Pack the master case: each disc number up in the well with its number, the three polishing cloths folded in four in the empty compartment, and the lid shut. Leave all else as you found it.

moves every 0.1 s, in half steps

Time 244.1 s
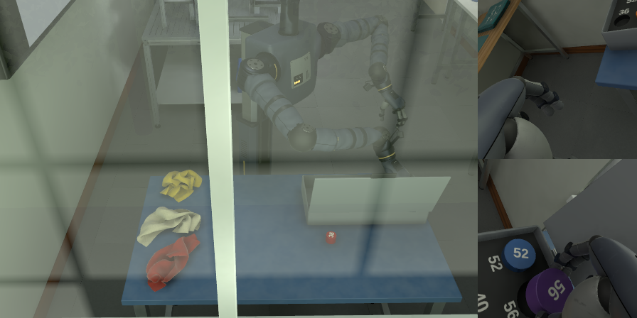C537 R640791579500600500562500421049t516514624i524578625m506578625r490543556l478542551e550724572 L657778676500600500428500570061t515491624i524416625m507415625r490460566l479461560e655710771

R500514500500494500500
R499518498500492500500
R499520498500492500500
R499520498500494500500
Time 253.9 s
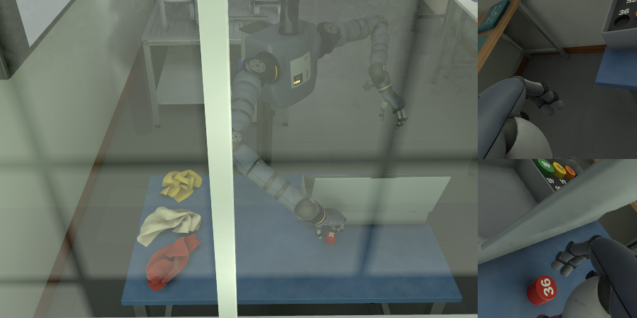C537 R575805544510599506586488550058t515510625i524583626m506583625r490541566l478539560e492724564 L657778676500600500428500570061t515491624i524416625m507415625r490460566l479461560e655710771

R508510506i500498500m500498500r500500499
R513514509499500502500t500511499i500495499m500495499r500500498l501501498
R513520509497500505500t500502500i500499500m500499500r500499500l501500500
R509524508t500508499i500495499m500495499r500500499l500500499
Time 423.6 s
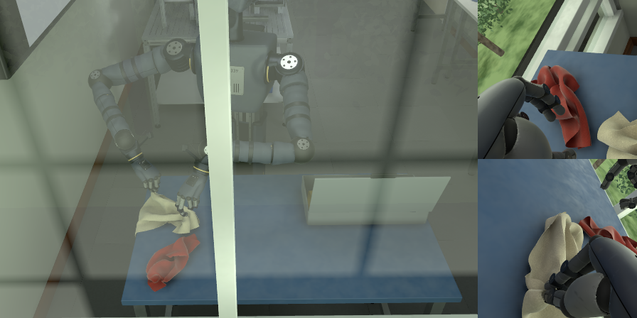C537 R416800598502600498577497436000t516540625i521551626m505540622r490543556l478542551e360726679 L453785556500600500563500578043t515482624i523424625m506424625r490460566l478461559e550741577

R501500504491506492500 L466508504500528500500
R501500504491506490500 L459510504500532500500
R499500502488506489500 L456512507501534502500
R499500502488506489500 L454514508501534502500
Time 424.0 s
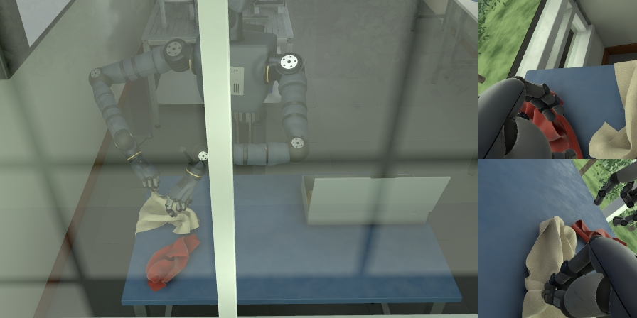C537 R416800599507599492575489434000t516540625i521551626m505540622r490543556l478542551e360726683 L446787557500600500577500564044t515482624i523424625m506424625r490460566l478461559e545739576

R499502504490506488500 L452516508498532501500
R499500504490508488500 L448518509498530501500
R499500502489508491500 L445520512501528502500
R499500502489506491500 L445520512501526502500
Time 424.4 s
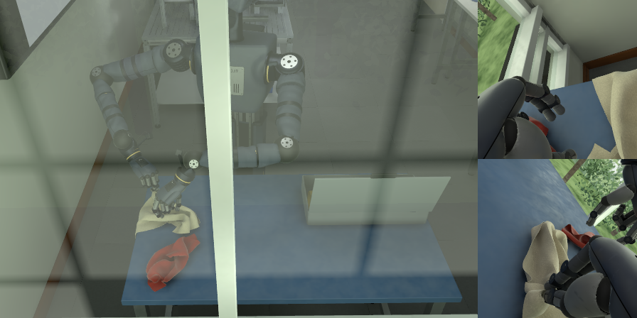C537 R416800599515597482569477432000t516540625i521551626m505540622r490543556l478542551e360726687 L434791559500600500591500542044t515482624i523424625m506424625r490460566l478461559e536739577

R499502504488506489500 L446520514499526502500
R499502504488506489500 L446522514499526502500
R501500504491506490500 L448522514501522502500
R501500502491506490500 L451522511501520502500e448498516
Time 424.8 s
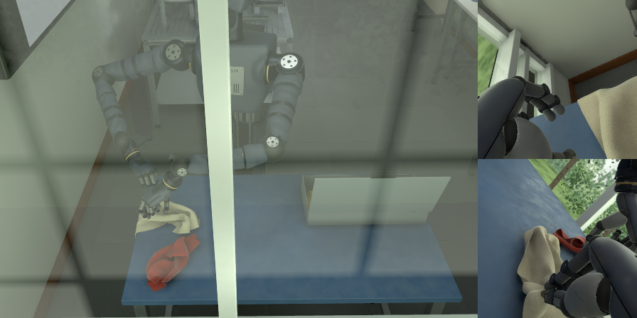C537 R416800599522594474564466431000t516540625i521551626m505540622r490543556l478542551e360728692 L422796562499600500597501524044t515482624i523424625m506424625r490460566l478461559e524740579

R501500502488508489500 L455524509499516502500
R501502504488508489500 L461526508499512502500
R501502504489506491500 L466528510e457498517
R501500502489506491500 L471526507500502500500e460490514
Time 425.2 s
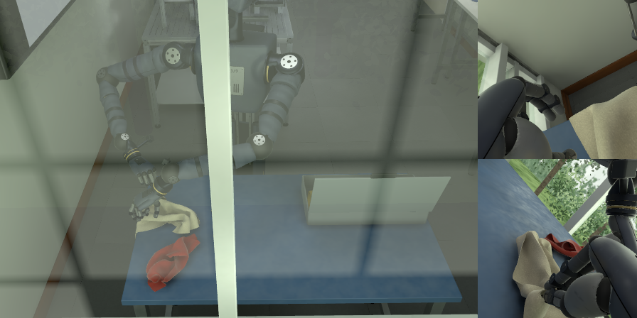C537 R416800600527590465557456431000t516540625i521551626m505540622r490543556l478542551e363733698 L413802563498600500599502515044t515482624i523424625m506424625r490460566l478461559e514740583

R501500502491506490500 L476522503e467496516
R501502502494504493500 L482520501e474504516
R501502502494504495500 L486516502
L492510502
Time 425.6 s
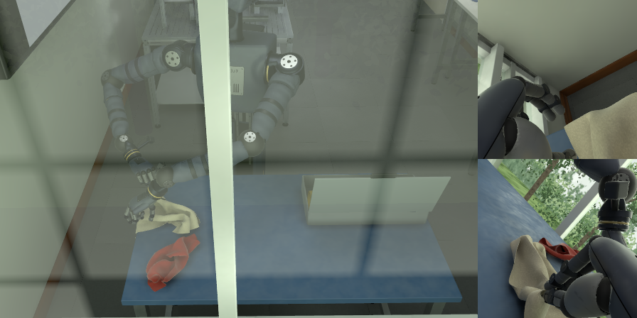C537 R416800600531586459552449432000t516540625i521551626m505540622r490543556l478542551e366738703 L408806564498600500599502515044t515482624i523424625m506424625r490460566l478461559e508740587

R501500502498502499500 L496504501
hold
R500500500 L500500500
hold
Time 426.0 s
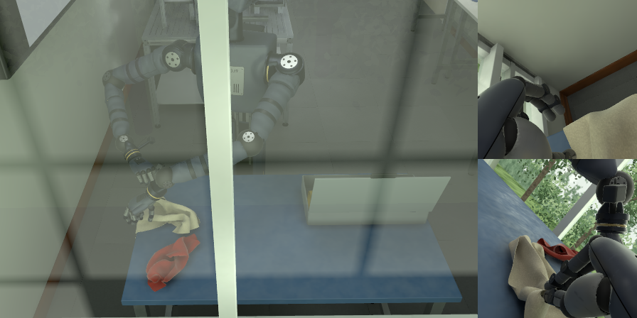C537 R416800600531585458551448432000t516540625i521551626m505540622r490543556l478542551e366739704 L408807564498600500599502515044t515482624i523424625m506424625r490460566l478461559e507740587

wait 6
L500500500
hold
hold
hold
hold
L500506500
L501512502
L499518502
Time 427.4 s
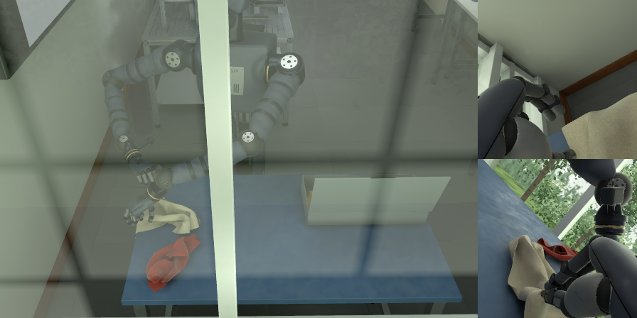C537 R416800600531585458551448432000t516540625i521551626m505540622r490543556l478542551e366739704 L408808564498600500599502515044t515482624i523424625m506424625r490460566l478461559e506740588

L499522502499500502500
L499522502
L501520502
L499516502
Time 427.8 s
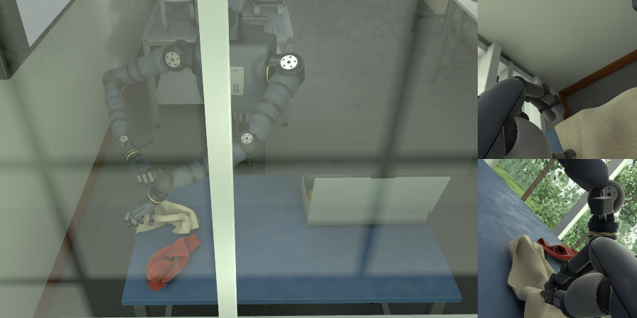C537 R416800600531585458551448432000t516540625i521551626m505540622r490543556l478542551e366739704 L407813565497600500599503515044t515482624i523424625m506424625r490460566l478461559e505743590

L501514502
L500510500
L502506499
L506504500
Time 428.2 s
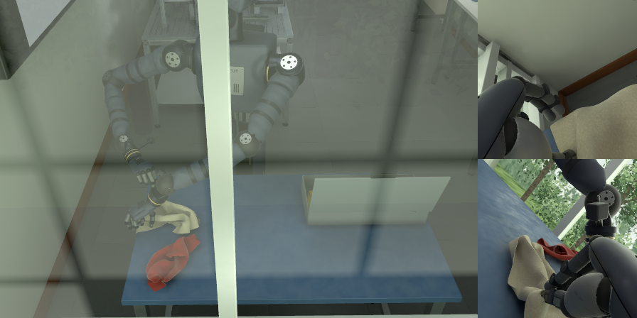C537 R416800600531585458551448432000t516540625i521551626m505540622r490543556l478542551e366739704 L407815565497600499599503515044t514483624i523424625m506424625r490460566l478461559e505744591

L509506502t501500500
L511506503
L513506502
L513506502t501503501
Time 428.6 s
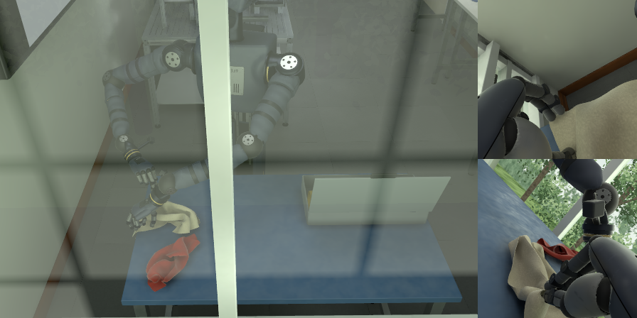C537 R416800600531585458551448432000t516540625i521551626m505540622r490543556l478542551e366739704 L409815565497600499599503515042t515481624i523424625m506424625r490460566l478461559e507744590

L511506503
L511506503501500498500t501504501
L511506501501500496500
L509506502501500496500t500504501
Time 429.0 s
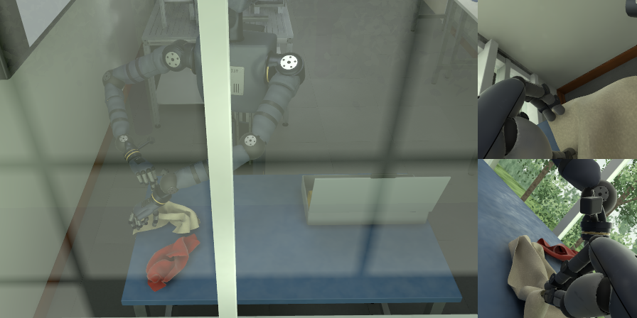C537 R416800600531585458551448432000t516540625i521551626m505540622r490543556l478542551e366739704 L411815566499600500599501515043t515481624i523424625m506424625r490460566l478461559e509744589

L509506502501500496500t500504500
L507506502501500496500
L504506501501500496500
hold
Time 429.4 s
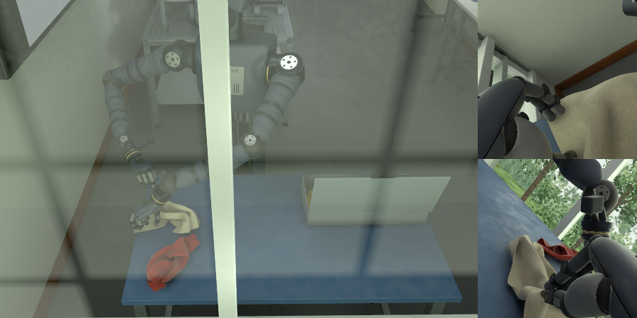C537 R416800600531585458551448432000t516540625i521551626m505540622r490543556l478542551e366739704 L412815566501600500599499515046t515485624i523424625m506424625r490460566l478461559e508744589

R500500500 Lt500499500i500500501
hold
Lt500498500m500499501
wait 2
Li501500500
Lt500495500i500506500m500505500
hold
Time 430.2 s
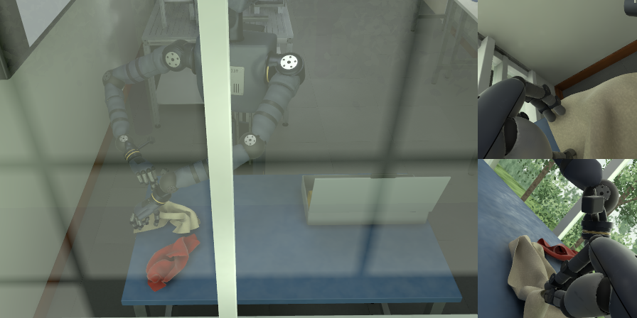C537 R416800600531585458551448432000t516540625i521551626m505540622r490543556l478542551e366739704 L412815566501600500599499515040t516481625i524426626m506426625r490460566l478461559e508744589

Lt500495500i500506500m500505500
Lt499496500i500506500m500505500
Lt499496500i500507500m500505500
Lt500496500i500506500m500505500
